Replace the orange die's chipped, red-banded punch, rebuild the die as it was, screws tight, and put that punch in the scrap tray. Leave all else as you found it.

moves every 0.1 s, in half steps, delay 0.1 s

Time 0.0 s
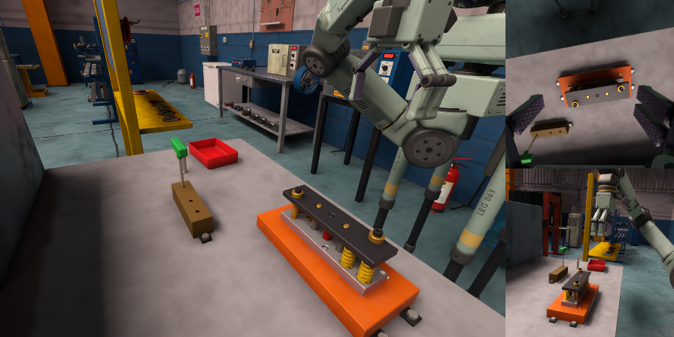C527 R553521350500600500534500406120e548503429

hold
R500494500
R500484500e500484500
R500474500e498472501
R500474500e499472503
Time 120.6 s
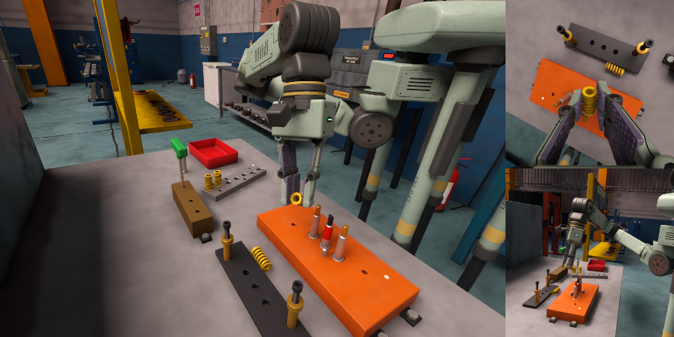C527 R521554339501596471421518559019e501522437

R465502593476492516500e532546641
R467506593476494516500e540566634
R467510593476494516500e547590624
R469512592477494518500e560600617
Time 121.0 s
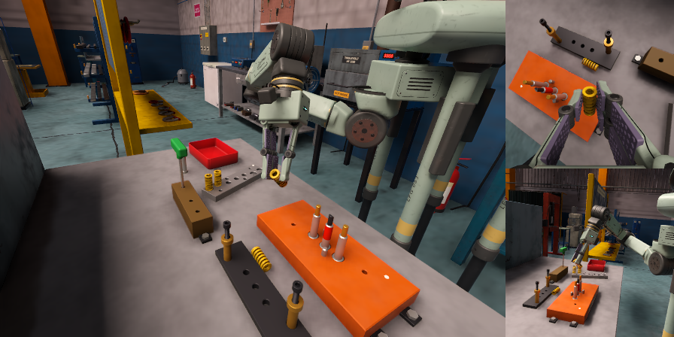C527 R514554357492589455416518551019e507534467

R472514593475494519500
R474516593475494519500
R476520594477494518500
R479522595477494520500
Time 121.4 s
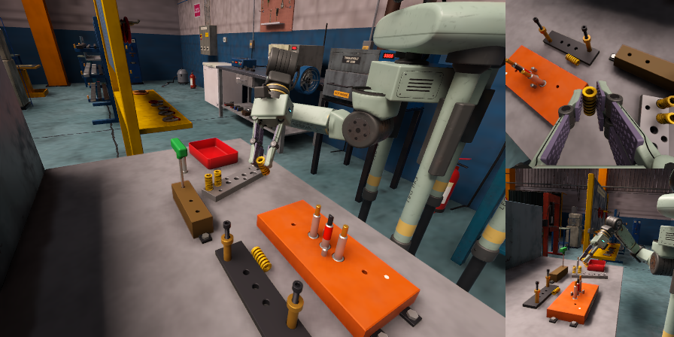C527 R508557377483577438412516544019e523558491

R484524594477496520500
R489524588477496520500
R493524582477496520500
R496526573479496520500
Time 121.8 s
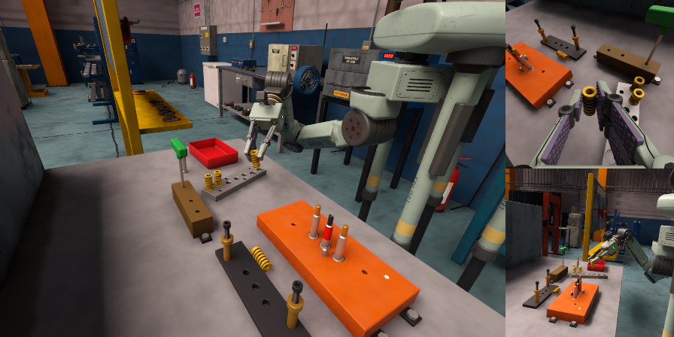C527 R504562399474558423408509538019e549588501

R500526565481498519500
R501524554484498516500
R503522547487498513500
R504520537490498508500
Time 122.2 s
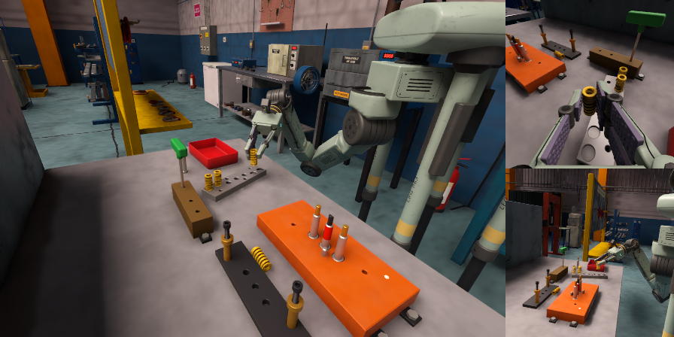C527 R504568412468542415407502536019e570612492

R504520526495498504500
R503518516499500503500
R501516508
R499512503500500500500
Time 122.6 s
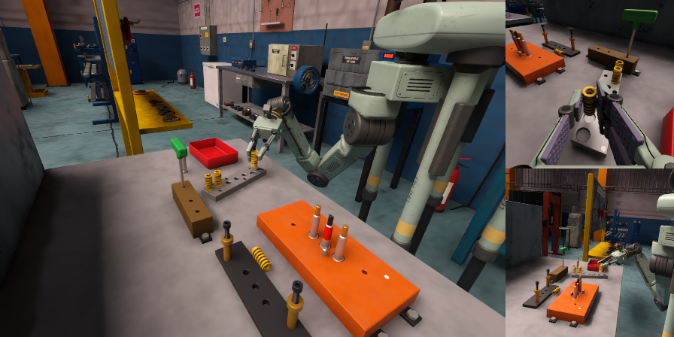C527 R505572417467538413406500535019e577621484

R500508500
hold
hold
hold
hold
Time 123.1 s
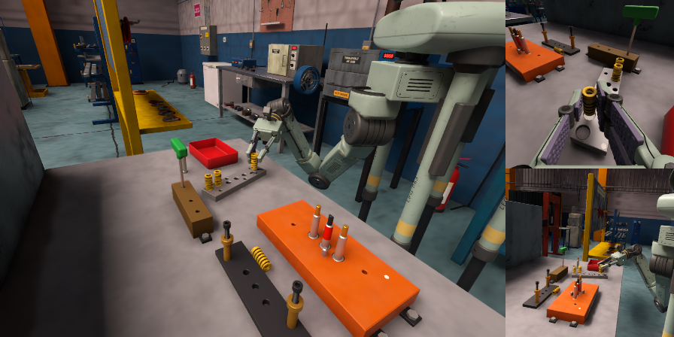C527 R505573417468538413406500535019e578622483

R499510498498500501500
R499520496
R499520496498500501500
R499516498
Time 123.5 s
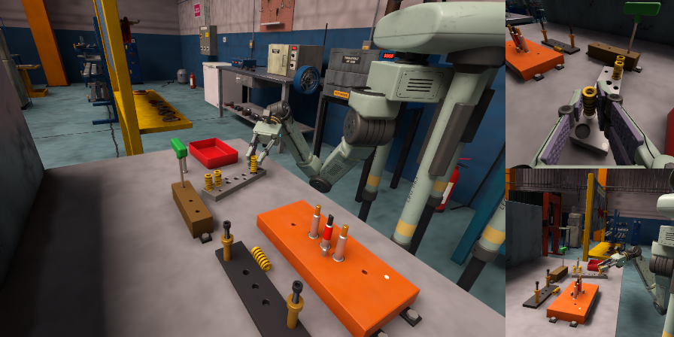C527 R505576417468537413406500535019e579624480

R500514500
R500512500
hold
hold
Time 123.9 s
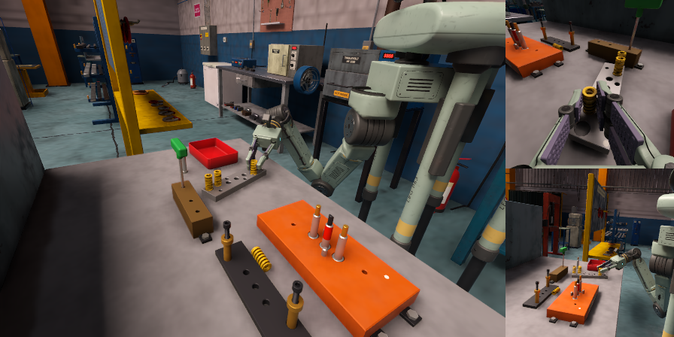C527 R505578417467536413406500535019e580627476

hold
R500500500500500500511
hold
hold
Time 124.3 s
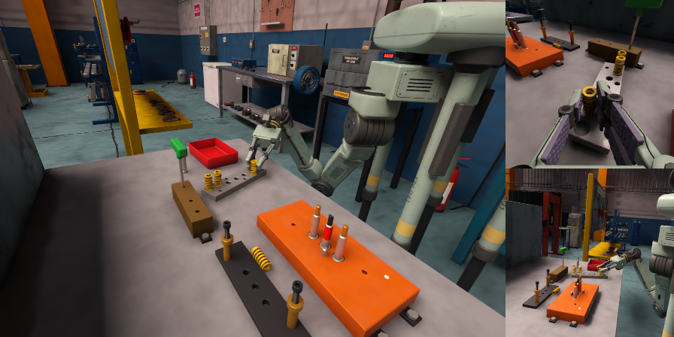C527 R505578417468536413406500535020e580627476

hold
hold
hold
R500496500
R500492500
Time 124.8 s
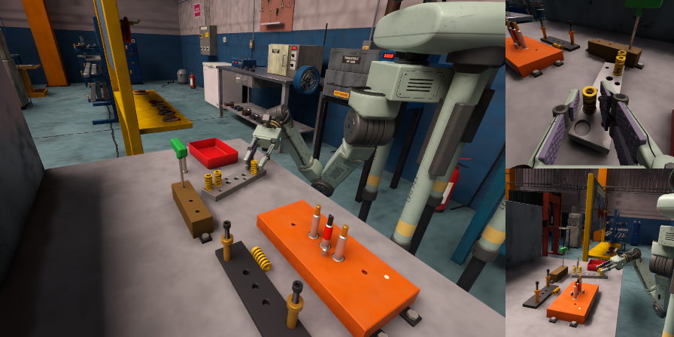C527 R505578417468536413406500535030e580627476

R500482500
R502472499
R500464500505498503500
R500458500511498503500
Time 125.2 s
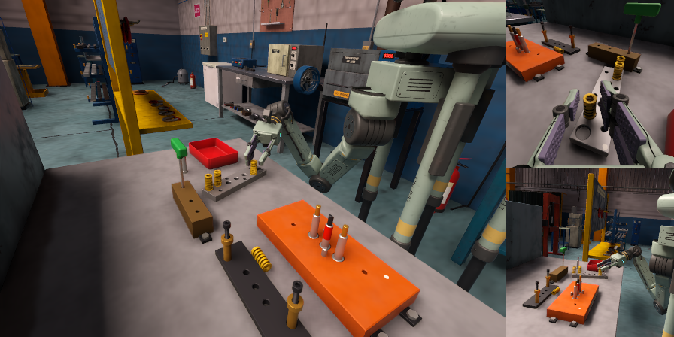C527 R505574417468537413406500535030e578624480

R498452494518496503500
R496450487523494505500
R494450477527490506500
R494452468532488506500
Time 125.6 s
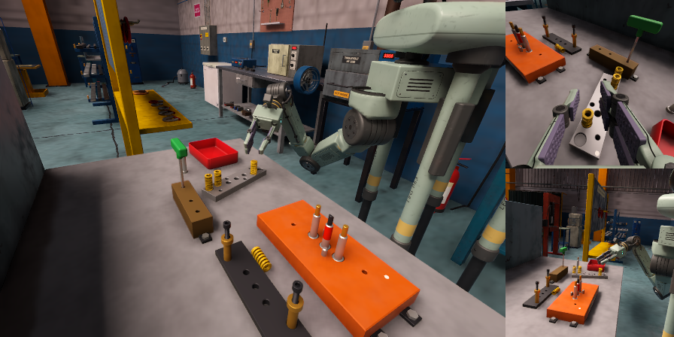C527 R504563415470549418405492530030e569608495

R492456456534488508500
R489462449533488506500
R489470440533486504500
R492478431535484503500
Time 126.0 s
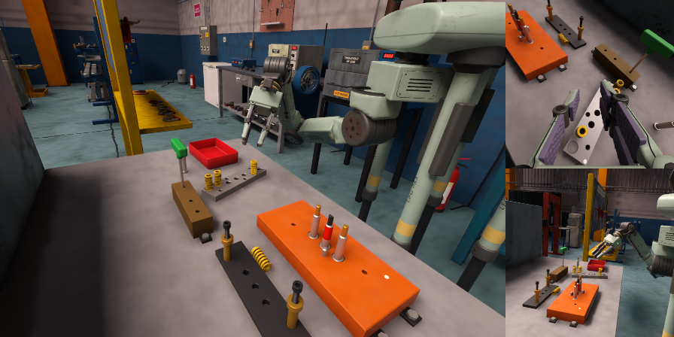C527 R502554405474568431403482518030e550581505

R495490426535484503500
R498498423535484503500
R501500420532482502500
R505502418534480500500
